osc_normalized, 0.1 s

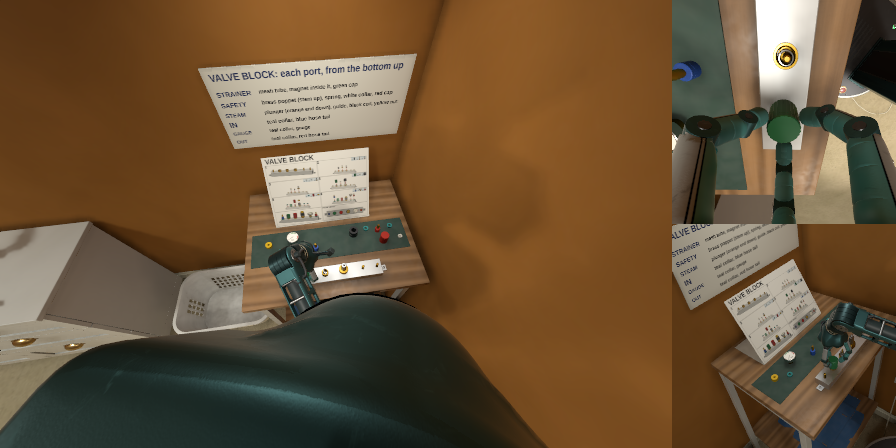R 336 222 81, -1 -1 -100, -100 -1 1, 36, tips 0 -27 152, 23 13 152, -22 13 152. Base. Head 20 57. Camera 95 23 844, 51 18 -84, 34 -94 0

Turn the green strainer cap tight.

[0.003, -0.005, -0.001, 0.011, -0.003, 0.286, 0.57, 0.000, 0.000, 0.000, 0.006, 0.006, -0.008, 0.000, 0.000, 0.000, 0.000, 0.000, 0.000, 0.000, 0.000]
